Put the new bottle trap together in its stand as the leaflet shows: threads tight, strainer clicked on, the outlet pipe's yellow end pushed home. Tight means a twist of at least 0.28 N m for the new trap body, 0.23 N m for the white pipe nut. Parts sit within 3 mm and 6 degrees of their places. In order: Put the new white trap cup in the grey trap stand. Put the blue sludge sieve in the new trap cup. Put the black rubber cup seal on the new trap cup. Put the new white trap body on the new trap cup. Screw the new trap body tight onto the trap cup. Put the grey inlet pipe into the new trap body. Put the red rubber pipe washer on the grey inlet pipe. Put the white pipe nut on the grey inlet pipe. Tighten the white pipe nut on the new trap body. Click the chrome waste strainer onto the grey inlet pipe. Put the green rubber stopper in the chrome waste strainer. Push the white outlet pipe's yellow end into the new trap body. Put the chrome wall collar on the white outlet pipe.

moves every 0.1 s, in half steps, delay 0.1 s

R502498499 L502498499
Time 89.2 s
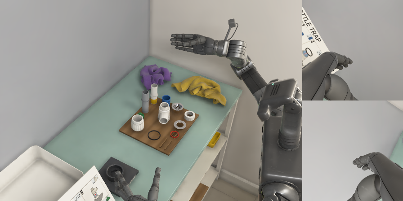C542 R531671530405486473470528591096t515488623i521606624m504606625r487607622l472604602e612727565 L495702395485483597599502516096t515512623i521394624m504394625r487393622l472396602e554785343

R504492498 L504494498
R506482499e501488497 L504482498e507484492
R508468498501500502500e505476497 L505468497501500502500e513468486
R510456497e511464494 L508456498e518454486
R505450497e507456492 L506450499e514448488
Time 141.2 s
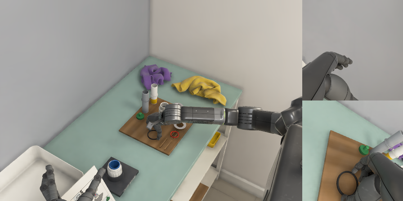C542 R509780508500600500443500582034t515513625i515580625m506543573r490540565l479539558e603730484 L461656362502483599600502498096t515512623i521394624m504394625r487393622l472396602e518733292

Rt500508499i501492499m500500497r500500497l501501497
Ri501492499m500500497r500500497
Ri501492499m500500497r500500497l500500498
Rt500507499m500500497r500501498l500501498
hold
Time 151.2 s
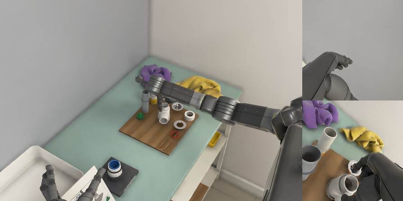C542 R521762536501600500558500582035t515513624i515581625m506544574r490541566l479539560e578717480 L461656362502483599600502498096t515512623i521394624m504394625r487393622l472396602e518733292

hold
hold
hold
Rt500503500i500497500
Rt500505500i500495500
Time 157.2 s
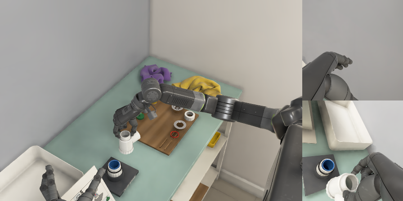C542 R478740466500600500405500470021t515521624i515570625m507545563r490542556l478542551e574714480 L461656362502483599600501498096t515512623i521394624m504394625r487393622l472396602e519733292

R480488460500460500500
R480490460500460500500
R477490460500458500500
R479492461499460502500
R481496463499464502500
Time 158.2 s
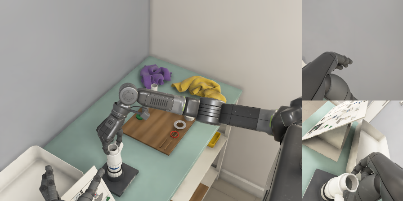C542 R469741450500600500434500425021t515521624i515570625m507545563r490542556l478542551e558706467 L461656362502483599600501498096t515512623i521394624m504394625r487393622l472396602e519733292

hold
hold
hold
R503498502501498503500
R503500502502494504500
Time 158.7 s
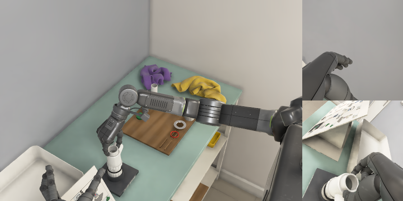C542 R469742450499600500434500425021t515521624i515570625m507545563r490542556l478542551e559707467 L461656362502483599600501498096t515512623i521394624m504394625r487393622l472396602e519733292

R503502502502494504500
R504506500501494503500
R504510500501496503500
R503510502
R503508502
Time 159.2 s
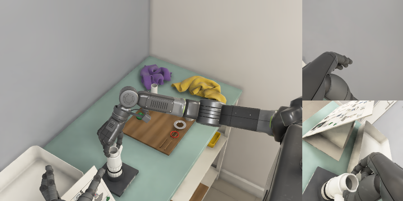C542 R469745451497600501437499422021t515521624i515570625m507545563r490542556l478542551e559708466 L461656362502483599600501498096t515512623i521394624m504394625r487393622l472396602e519733292

hold
hold
R502498501t500517496r500501499
hold
hold
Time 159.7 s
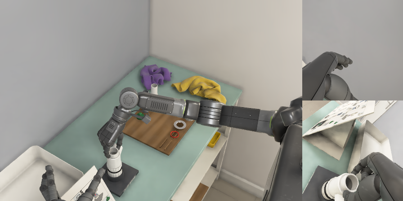C542 R469745451497600501437499422021t514521624i515570625m507545563r490543556l478542551e559708466 L461656362502483599600501498096t515512623i521394624m504394625r487393622l472396602e519733292

hold
R504498500500520500500
R504500500500558500500
R503502502500588500500
R503502502500598500500
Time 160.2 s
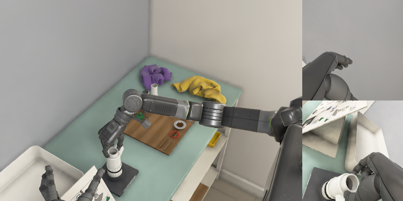C542 R469746451498600503411499455021t513522624i515570625m507545563r490543556l478542551e565714470 L461656362502483599600502498096t515512623i521394624m504394625r487393622l472396602e519733292

R502502501500598500500
R502502501500598500500
R502502501500600500500t503517496
R502502501501600498500
R502502501501600498500
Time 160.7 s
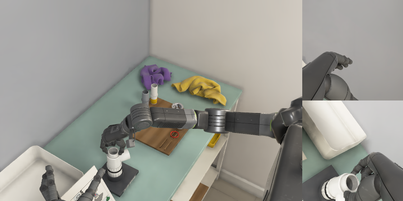C542 R469746451500600503405499530021t513522624i515570625m507545563r490543556l478542551e565719466 L461656362502483599600501498096t515512623i521394624m504394625r487393622l472396602e519733292

R503504502501602498500
R503504502501600498500
R503502502501602498500
R503504502501600498500
R503504502501600498500t504517497
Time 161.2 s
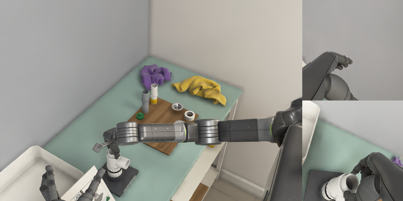C542 R469746451502600502461499592021t513521624i515570625m507545563r490543556l478542551e553715448 L461656362502483599600501498096t515512623i521394624m504394625r487393622l472396602e518733292

R506504501499598497500
R507504500499570497500
hold
hold
R507504500499500497500
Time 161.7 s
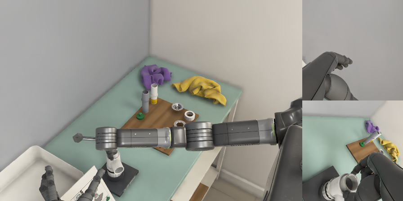C542 R469746451502600501508499600021t515521624i515570625m507545563r490543556l478542551e545704434 L461656362502483599600501498096t515512623i521394624m504394625r487393622l472396602e518733292

R507504500
hold
R503498499499500502500t501511498i501490498
R504500500498500503500t500502500i500498500
R509502501496498502500t500499500i500501500
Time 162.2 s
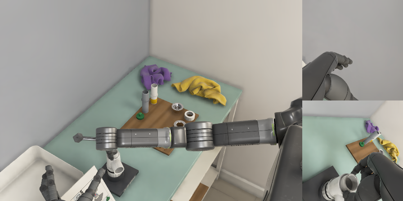C542 R469746451501600501509499600022t514521624i515571625m507545563r490543556l478542551e545704435 L461656362502483599600501498096t515512623i521394624m504394625r487393622l472396602e518733292

R509502501497494501500t500499500i500501500e506510518
R506500501498480499500t500498500i500502500e511512535
R502496501500450500500t500498500i500502500e526520572
R502498501500420500500t500496500i500503500e541520607
R504500500498404499500t500498500i500503500m500499503r500499502l500499501
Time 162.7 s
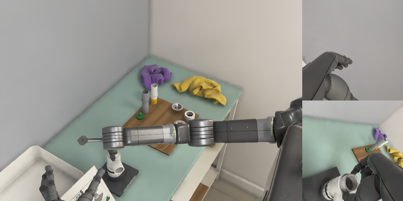C542 R469746451501600501477499597027t514517624i515574626m507545563r490543556l478542551e550709449 L461656362502483599600501498096t515512623i521394624m504394625r487393622l472396602e518733292

R505500499498396499500i500503500m500499507r500497503l500499504e555518599
R504498498498396499500m500499508r500498506l500499503
R503496499497396501500t501501500m500500506r500499504l501499505
R500496500497394501500m500500504
R500496500497394501500r500500502l501499504
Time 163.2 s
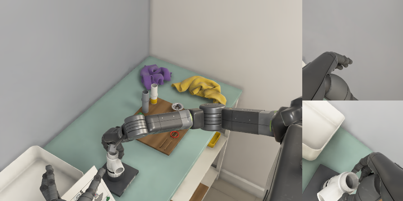C542 R470747451502600501410501543029t515517624i515577626m507543572r490540562l478540557e564712469 L461656362502483599600501498096t515512623i521394624m504394625r487393622l472396602e519733292

R502496501499394502500r500500502l500500502
R502496501497396501500r500500502l500500501
R502496501497398501500i501499500r500500502
R500494500496400502500m500500501
R500494500498400503500
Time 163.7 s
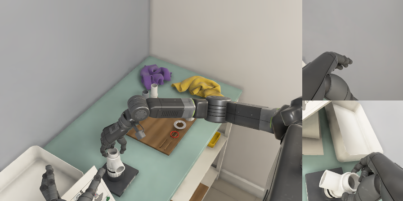C542 R470747450501600502410501456028t515517624i515577625m507543573r490540565l478539559e566709474 L461656362502483599600501498096t515512623i521394624m504394625r487393622l472396602e519733292

R503494499498406503500
R503496499499436502500
R503496499
R502496501500494500500r500500501l501500501
hold
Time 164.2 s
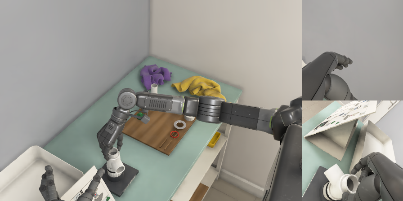C542 R469746450499600501439500421028t515517624i515577625m507543574r490540565l479539559e559704468 L461656362502483599600501498096t515512623i521394624m504394625r487393622l472396602e519733292

R503498502
R503498502t500505500i500495500
R502496504500502500500
R502494504t500505500i500495500
R501494503500502500500t500504500i500495500
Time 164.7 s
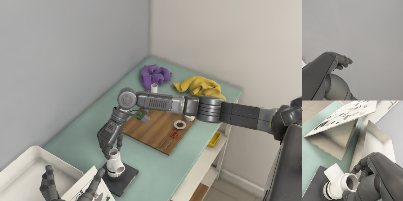C542 R469746451500600501438500421022t515521625i515573626m507543574r490540566l479539560e559704468 L461656362502483599600501498096t515512623i521394624m504394625r487393622l472396602e519733292

R502496501500506500500t500504499i500495499
R502496501500510500500t501509498i501490498m500500497r500500498l500500498
R503496502500528500500t501514497i502486497r500500497e521510522
R503498502500560500500m500500497r500500497l501500497
R503500502500584500500t501515497i501485497m500500497r500500497
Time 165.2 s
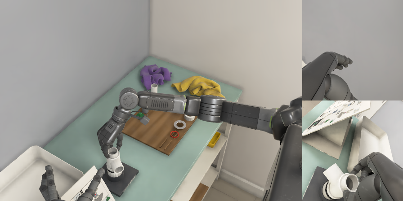C542 R469746451500600501423501437020t514522624i516571625m507543571r490540563l479539557e563706472 L461656362502483599600501498096t515512623i521394624m504394625r487393622l472396602e519733292

R504498500500596500500m500500497r500500497l501500498e535528524
R503498499500598500500t503515497m500500497r500500497l500500498
R502498501500602500500
R502498501500606500500m500500497r500501497l500500498
R502498501500612500500
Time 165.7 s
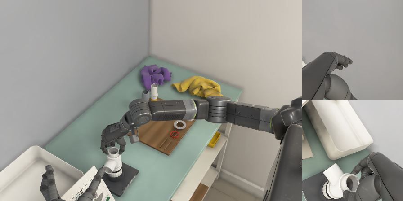C542 R469746451501600500402500518020t514521624i515570626m507543566r490540559l479540554e566711473 L461656362502483599600501498096t515512623i521394624m504394625r487393622l472396602e519733292

R502498501500614500500m500500497r500501498l500501498
R502498501503620499500
R503498502501620498500
R504498500501614498500m500501499r499501499l500501499e435466407
R505498499501606498500e436442412
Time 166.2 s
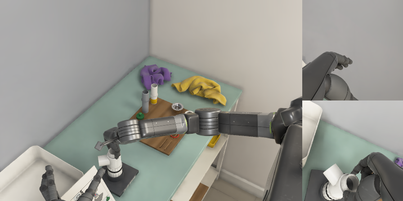C542 R469746451500600499461501592020t514521624i515570626m507544563r490541557l478541552e553710455 L461656362502483599600501498096t515512623i521394624m504394625r487393622l472396602e519733292

R505498499501592498500e442426418
R506496501501558498500m500501500r500501499l500501499
R505496503501524498500
hold
hold
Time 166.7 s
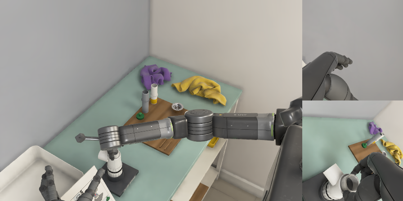C542 R469746451501600500504500600021t515521624i515570626m507545563r490542556l478542551e546700444 L461656362502483599600501498096t515512623i521394624m504394625r487393622l472396602e518733292

hold
hold
Rt502512498i502490498r500501500
R503496499500498500500t501504499i501496499r500501500
R504496500499496502500t500499500i500501500r500499500e500492512
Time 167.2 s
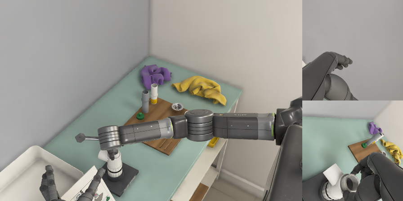C542 R469746451501600500503500600022t515521624i515571626m507545563r490543556l478542551e546700444 L461656362502483599600501498096t515512623i521394624m504394625r487393622l472396602e518733292

R503496502499488502500t500499500r500499500e504492524
R502496504500458500500t500498500i500501500e520496559
R502498501500426500500t500498500i500502500
R503500502500406500500t500495500i500506500m500499502r500500501l500499501e550508603
R504500500497400501500t500496500i500504500m500499505r500500504l501498504
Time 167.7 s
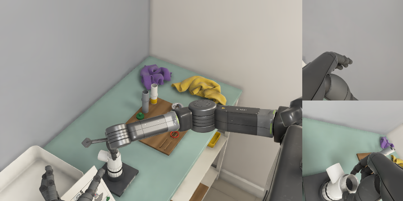C542 R469746451501600501461500592028t515517624i515575626m507545563r490542556l478542551e552700460 L461656362502483599600501498096t515512623i521394624m504394625r487393622l472396602e518733292

R504498500497398501500t500498500m500498507r500499504l500499503
R503498499499398502500t500501500m500499507r500499506l501498505
R501496498499398502500m500500506
R501496498499398502500r500499504l500500503
R502496501497400501500r500500502l500500502
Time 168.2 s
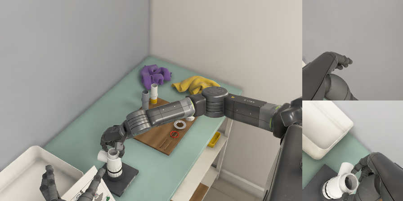C542 R469746451501600501404501528029t515516624i515577626m507543573r490540564l478539557e565701477 L461656362502483599600501498096t515512623i521394624m504394625r487393622l472396602e518733292

R502498501497404501500r500500502
R501496503499408502500
R502496501499410502500r500500501l501500501
R502496501499410502500
R501498498497410501500
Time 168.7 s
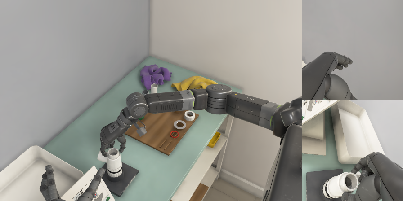C542 R469746451501600501414501449029t515516624i515577626m507544574r490540566l479539559e565701477 L461656362502483599600501498096t515512623i521394624m504394625r487393622l472396602e518733292

R501496498499420502500
R503496499498450503500
R504496500499480502500
R506498501500496500500
hold
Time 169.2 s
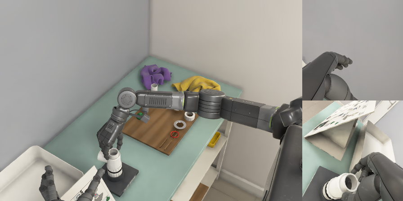C542 R469746451500600500439500421029t515516624i515577626m507544574r490540566l479539559e559700470 L461656362502483599600501498096t515512623i521394624m504394625r487393622l472396602e518733292

Rt500501500i500498500
R502498501t500505500i500494500
R499498502500502500500i500494500
Rt500505500i500494500
R503498502500504500500t500500499i500498500
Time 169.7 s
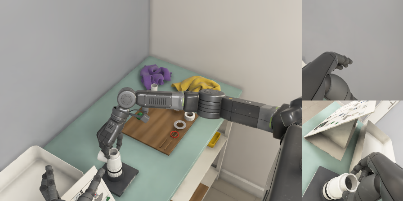C542 R469746451500600500438500422023t515520625i515572626m507544574r490540566l479539559e559700470 L461656362502483599600501498096t515512623i521394624m504394625r487393622l472396602e518733292

R504498500500506500500t500505499i500493498
R503498502500512500500t501511498i502488497m500500497r500500497l500500497
R502498501500536500500t501515497i502485496
R503498502500564500500t501515497m500500497r500500497e537504543
R503500502500584500500t501515497m500500497r500500497l501501498e541504544
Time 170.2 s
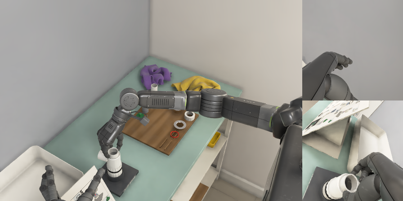C542 R469746451500600500421500439021t514521624i516570625m507544571r490540563l479539557e563701475 L461656362502483599600501498096t515512623i521394624m504394625r487393622l472396602e518733292

R503498502500590500500t503515497m500500497l501501498
R503498499500590500500m500500497r500500497l500501498
R502498501500594500500
R502498501500598500500m500500497r500501497l500500498
R502498501500604500500
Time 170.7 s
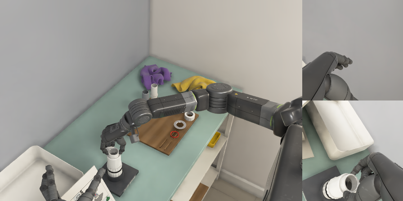C542 R469746451500600500403500522021t514521624i516570625m507544566r490541558l479540553e566701478 L461656362502483599600501498096t515512623i521394624m504394625r487393622l472396602e519733292

R502498501500610500500m500500497r500501498l500501498
R502500501500616500500
R503498502501618498500t503515497m500501498r499501499l500501499
R504498500501616498500
R505498499501606498500
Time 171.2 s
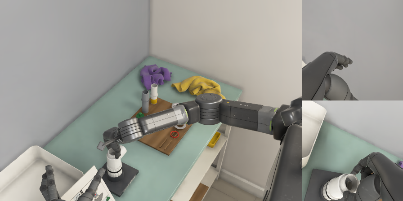C542 R469746451500600499456501590021t514521624i516570625m507545563r490542557l478542552e553702461 L461656362502483599600501498096t515512623i521394624m504394625r487393622l472396602e518733292

R505500499501598498500i501487497r500501499l500500499e442458395
R506498501501570498500
R505496503501534498500
hold
hold
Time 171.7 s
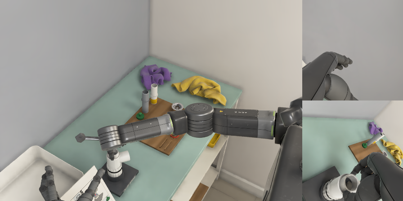C542 R469746451501600500504500600021t515521624i515570625m507545563r490543556l478542551e545696446 L461656362502483599600501498096t515512623i521394624m504394625r487393622l472396602e518733292

hold
hold
Rt503513498i501488498
Rt501506499i500494499e500492500
R504498500500496500500t500499500i501500500
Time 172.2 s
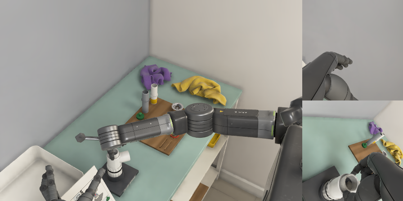C542 R469746451501600500503500600022t515521624i515570626m507545563r490543556l478542551e545695446 L461656362502483599600501498096t515512623i521394624m504394625r487393622l472396602e518733292

R503498502500488500500i501501500
R502498501500458500500t500499500i500502500
R502498501499426502500t500498500i500502500
R503498502499406502500t500496500i500503500e549510600
R503498502500400500500
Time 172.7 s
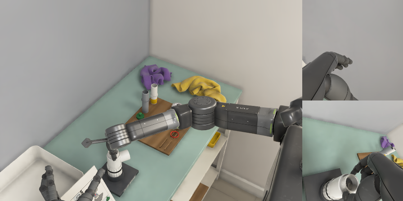C542 R469746451500600500460500592027t515517624i515574626m507545563r490543556l478542551e552697461 L461656362502483599600501498096t515512623i521394624m504394625r487393622l472396602e518733292

R503498499500398500500t500499500m500500501e554496584
R503500499497398501500t500501500i500502500m500499505r500498503l500499501
R503498499497398501500m500498507r500498506l501498505
R503496499497398501500m500499507r500499504l501499504
R501496498499402502500m500500506r500500502l500499503e533498534
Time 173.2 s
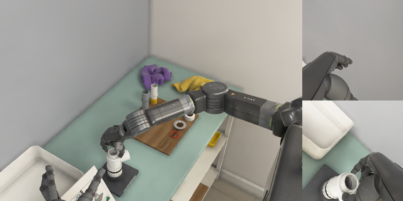C542 R469746451501600501404501528028t515517624i515576626m507543570r490541561l478540555e565697478 L461656362502483599600501498096t515512623i521394624m504394625r487393622l472396602e518733292

R500496500499406502500r500500502l500499504
R499496502497410501500m499500503
R502496501497414501500r500500502l501500503
R502496501497414501500r500500502
R502496501499414502500r500500502
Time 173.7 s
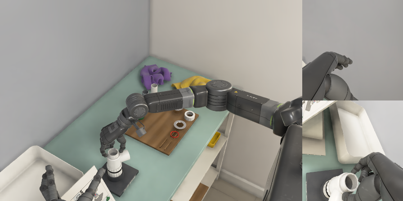C542 R469746451501600501412501452028t515517624i515577626m506543574r490541564l479539559e565698478 L461656362502483599600501498096t515512623i521394624m504394625r487393622l472396602e519733292

R503498499499416502500r500500502l500500501
R504498498499442502500
R504496498499474502500
hold
R503498502
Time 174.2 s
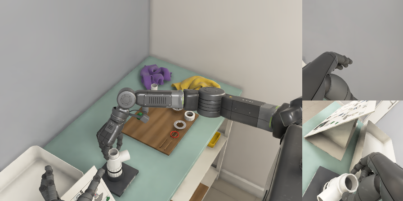C542 R469746450500600500438500421028t515517624i515577626m506543574r490541565l478539560e559698471 L461656362502483599600501498096t515512623i521394624m504394625r487393622l472396602e519733292

hold
hold
Rt500505500i500494500
hold
R502498501500502500500i500494500
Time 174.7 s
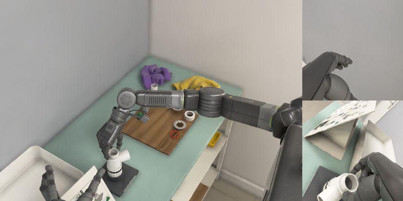C542 R469746451500600500438500421023t515520624i515573626m506543574r490541565l478539560e559698471 L461656362502483599600501498096t515512623i521394624m504394625r487393622l472396602e519733292

R503498502500504500500t500499500i500498499
R503498502500508500500t500505500i500494499m500501499l501500499
R503498502500516500500t501511498i501489497m501500497r500500497l501500497
R502498501500542500500t501515497i501486497
R503498502500570500500m500500497r500500497l501500497e539496547
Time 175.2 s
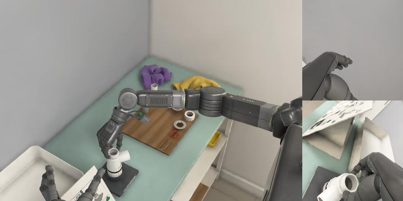C542 R469746451501600501428501431021t515521624i515570625m507543572r490541563l479539557e561699474 L461656362502483599600501498096t515512623i521394624m504394625r487393622l472396602e519733292

R504498500500584500500t501514497i501486497m500500497r500500497l501500497
R504498500499586502500t503514497m500500497e525492529
R502498501499584502500m500500497r500500497l500500498
R502498501500586500500
R502498501500594500500m500500497r500501497l500500498
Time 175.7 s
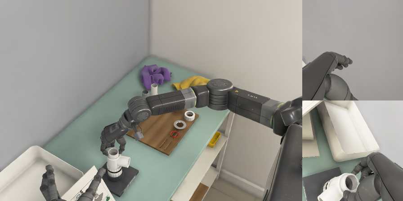C542 R469746451500600500400500497020t515522624i515571625m506543567r490540559l479539554e567697480 L461656362502483599600502498096t515512623i521394624m504394625r487393622l472396602e519733292

R500498500500598500500
R502498501500606500500m500500497l500501498
R502498501501614498500
R503498502501618498500t502514497i502486497m500501498r499501499l500501499e435498414
R503498502501618498500
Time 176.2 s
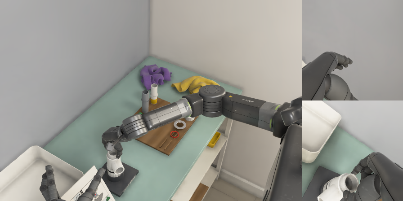C542 R469746451500600499437501578021t515521624i515570625m506544563r490542557l479540552e556697468 L461656362502483599600501498096t515512623i521394624m504394625r487393622l472396602e519733292

R504498500501608498500
R505500499501600498500m500501500r500501499l500501499e444472389
R507498500501574498500
R506496501503538499500
R506498501500512500500
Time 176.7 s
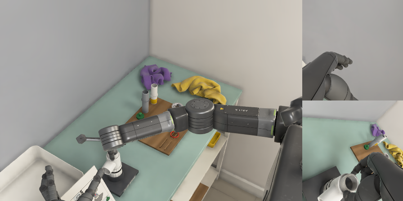C542 R469747451500600500503500600021t514521624i515570625m506545563r490543556l478541551e545693447 L461656361502483599600501498096t515512623i521394624m504394625r487393622l472396602e519733292

hold
hold
hold
hold
hold
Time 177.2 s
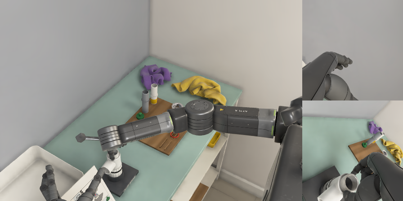C542 R469747451500600500504500600021t514521624i515570625m506545563r490543556l478541551e545693446 L461656362502483599600501498096t515512623i521394624m504394625r487393622l472396602e519733292

hold
hold
R504498500500498500500t501510498i501490498
Rt500503500i500497500
R504498500500496500500t500499500i500501500
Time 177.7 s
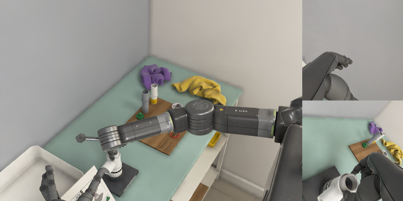C542 R469747451500600500503500600022t514521624i515571625m506545563r490543556l478541551e545694447 L461656362502483599600501498096t515512623i521394624m504394625r487393622l472396602e519733292

R503498502500488500500t500499500i500501500
R502498501500458500500t500498500i500502500e517494553
R501498503500426500500t500498500i500502500
R503498502500406500500t500497500i500503500
R503498502498400499500
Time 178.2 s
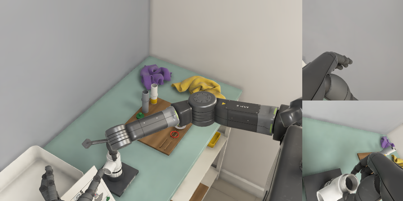C542 R469746451500600500460500592027t514518624i515574626m506545563r490543556l478541551e551693461 L461656362502483599600501498096t515512623i521394624m504394625r487393622l472396602e518733292

R504498500498398499500t500499500i500502500m500499503r500499502l500499501
R503498499497398501500m500499507r500497503l501498505e554498573
R501498498499398502500t501500500m500498507r500498506l500499504
R500496500499398502500m500500506r500499504l500499503
R503498499497404501500m500500504l501499504e535502535
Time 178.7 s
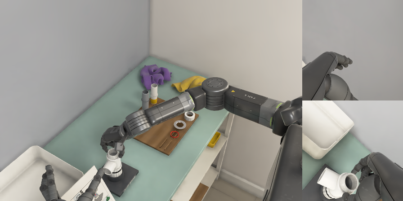C542 R469747451501600501402501519028t515517624i515576626m506544571r490540561l478539555e564693478 L461656362502483599600501498096t515512623i521394624m504394625r487393622l472396602e519733292

R502496501497410501500m500500503r500500502l501499504e523492523
R502496501496414502500r500500502
R499494502498418503500r500500502
R500496500499418502500m500500501r500500502l500500501
R501496498499416502500r500500502
